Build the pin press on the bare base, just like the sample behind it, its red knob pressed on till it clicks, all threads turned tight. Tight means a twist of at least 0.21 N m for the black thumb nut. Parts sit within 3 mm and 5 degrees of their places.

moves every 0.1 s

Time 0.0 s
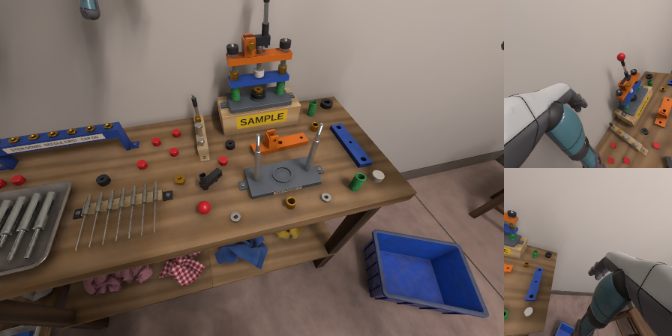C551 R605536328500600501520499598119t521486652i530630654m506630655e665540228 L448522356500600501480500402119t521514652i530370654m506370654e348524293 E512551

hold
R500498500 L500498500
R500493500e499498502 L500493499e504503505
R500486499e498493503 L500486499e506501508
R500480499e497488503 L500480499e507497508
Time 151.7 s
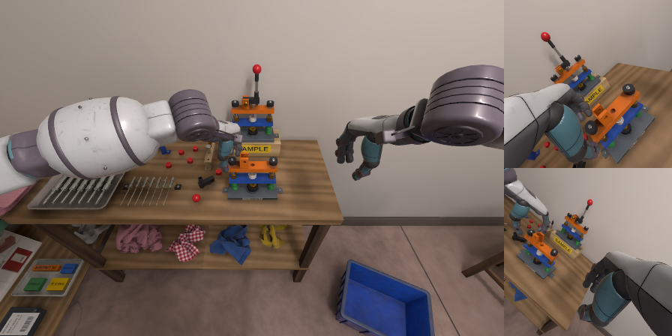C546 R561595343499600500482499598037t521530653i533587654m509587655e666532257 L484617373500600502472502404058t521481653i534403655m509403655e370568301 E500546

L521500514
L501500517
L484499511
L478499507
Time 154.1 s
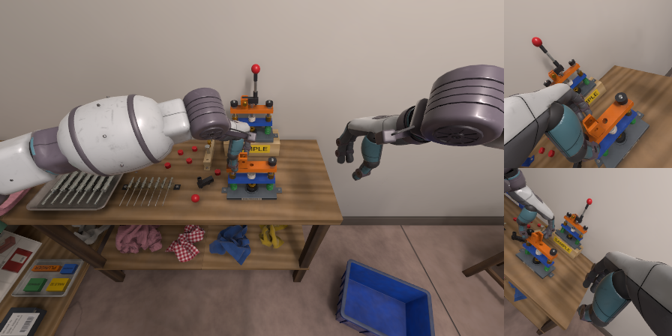C546 R561595343499600500482500598037t521530653i533587654m509587655e665532256 L489617374499600501472500404058t521481653i534403655m509403655e374569304 E500546

L484500511e492495495
L476500507e486494490
L479499514t496499500e490495493
L488500524t494496500e499497500
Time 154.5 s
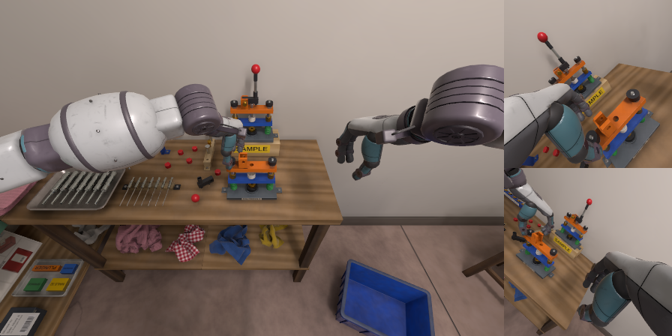C546 R561595343499600501482499598037t521530653i533587654m509587655e665532257 L482617379499600501473500404064t525487653i534403655m509403655e371567303 E500546

L505500526t495492500
L517501522t499489500
L517500519t503490500
L505499516t506493500
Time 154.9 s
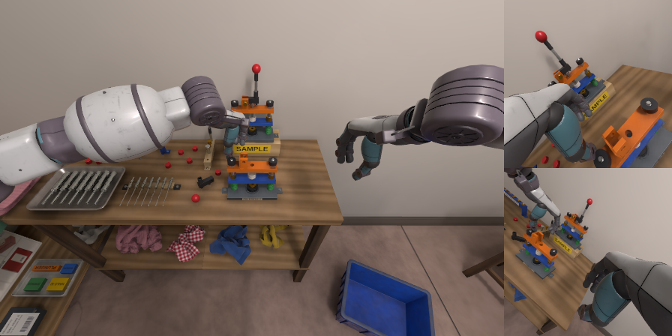C546 R561595343499600500482500598037t521530653i533587654m509587655e665532256 L486617387499600500472500404056t517479653i534403655m509403655e376567306 E500546

L477499499t504498500
L459500476t502503500e462495470
L479501453e469498474
L516499446e494503493
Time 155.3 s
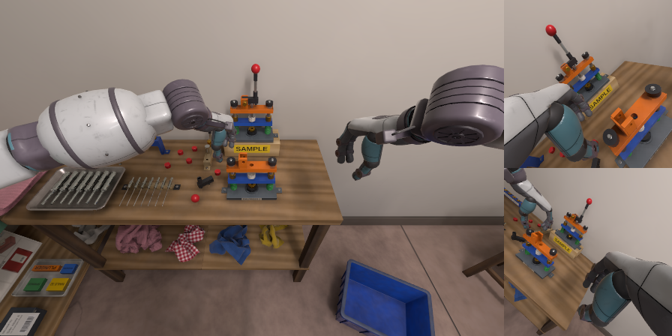C546 R561595343499600500482499598037t521530653i533587654m509587655e666532256 L476617381499600501473501404056t521480653i534403655m509403655e367566299 E500546

L540500466e517507513
L540501495t500501500e526505521
L522502514
L501500517
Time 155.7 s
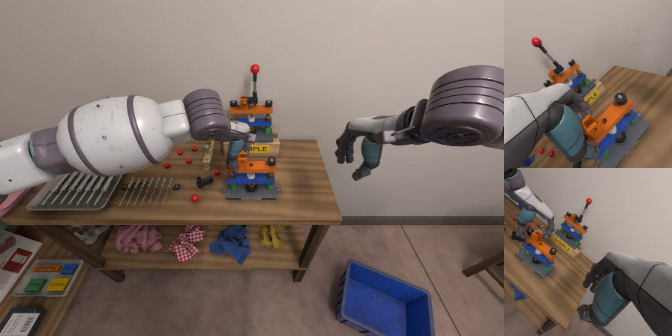C546 R561595343499600500482500598037t521530653i533587654m509587655e664532256 L489617374499600501472501404058t521481653i534403655m509403655e373568304 E500546

L483499511
L477498507
L480499514
L488500524t495496500
